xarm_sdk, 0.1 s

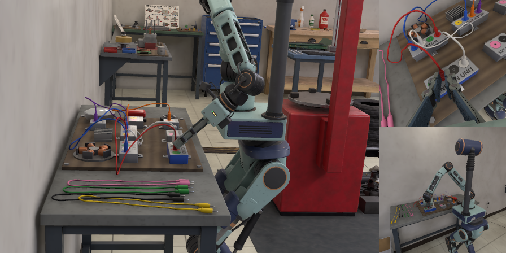R 270 375 70, 66 -24 -71, -34 -94 -1, 11. Base. Camera 440 2002 548, -12 -96 -25, -99 11 5
arm.set_servo_cartesian([269.5, 374.6, 70.2, -179.5, -44.5, -20.5])
arm.set_gripper_position(65)
base.move(0.0, 0.0, 0.0)

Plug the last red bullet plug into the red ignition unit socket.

arm.set_servo_cartesian([269.5, 374.6, 67.2, -179.9, -43.4, -20.2])
arm.set_gripper_position(2)
base.move(-0.1, -0.1, 0.0)
